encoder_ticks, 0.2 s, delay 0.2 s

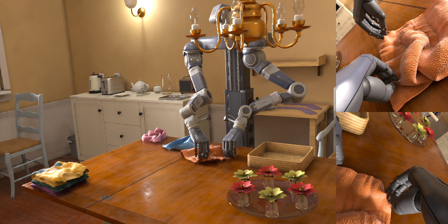R joints -44 48 38 40 1 -56 -52, 551 149 806, 0 0 -100, 47 88 0, 0, tips 17 49 121, 22 60 126, 4 56 124, -13 52 122, -28 53 109. L joints 89 48 -132 104 3 -41 53, 401 211 776, 6 -1 -100, -99 14 -6, 0, tips 15 -48 120, 22 -59 126, 3 -57 124, -13 -53 122, -28 -55 109. Torso joints 628. Base. Camera 1897 1068 1362, -75 -63 -19, -63 77 -7
1549,2593,2478,2506,2063,1407,1453,0,17,49,121,22,60,126,4,56,124,-13,52,122,-28,53,109,3062,2597,546,3232,2081,1586,2651,0,15,-48,120,22,-59,126,3,-57,124,-13,-53,122,-28,-55,109,628,0,0,2048

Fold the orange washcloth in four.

1535,2591,2473,2569,2049,1361,1492,0,22,81,98,19,32,113,5,46,120,-13,52,122,-28,53,109,3055,2619,562,3272,2108,1553,2644,0,21,-80,99,20,-34,114,4,-46,119,-13,-52,122,-28,-54,109,628,0,0,2048
